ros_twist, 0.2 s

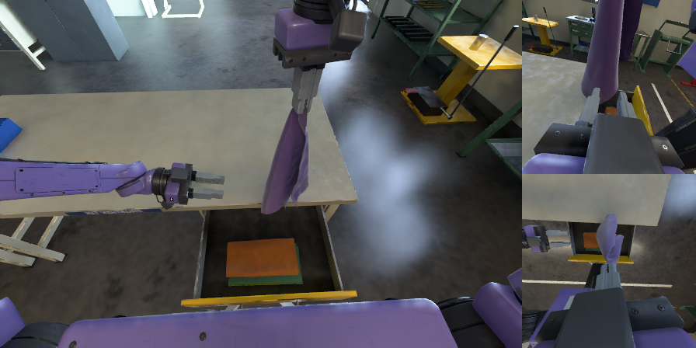R 411 -87 1273, 0 0 -100, 22 -97 0, 2. L 407 92 1027, -1 -97 -26, -100 1 0, 34. Base. Head -3 54. Camera 123 -4 1475, 58 -3 -81, -5 -100 0

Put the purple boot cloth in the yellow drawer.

right_twist: {linear: {x: -0.006, y: -0.001, z: -0.002}, angular: {x: 0.00, y: 0.00, z: -0.71}}
right_gripper: {position: 0.000}
left_twist: {linear: {x: -0.009, y: -0.005, z: 0.008}, angular: {x: 0.00, y: 0.00, z: 0.00}}
left_gripper: {position: 0.034}
cmd_vel: {linear: {x: 0.000, y: 0.000}, angular: {z: 0.00}}
head: {pan: 0.00, tilt: 0.00}
